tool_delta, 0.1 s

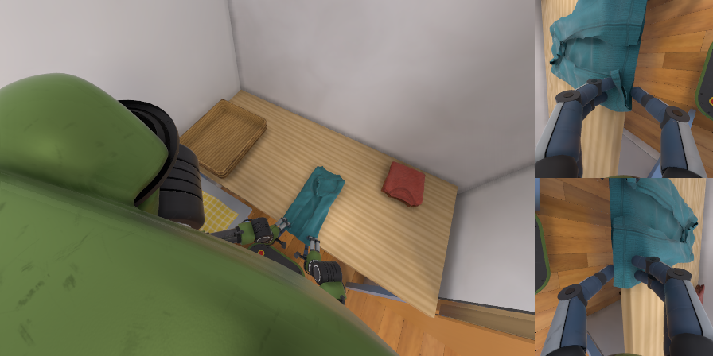R 193 890 114, 7 67 74, 35 -71 61, 22, tips 0 -19 145, 12 19 147, -12 22 146. L 84 891 185, 60 68 42, -36 70 -61, 26, tips 0 19 146, 12 -19 146, -12 -30 147. Base. Camera 892, 0 89 46, 100 0 0

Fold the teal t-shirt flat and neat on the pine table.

R501503500500500500496t500504499i500498499m500498500 L499497500500500500495t500499499i500502500m500507499 B500500500
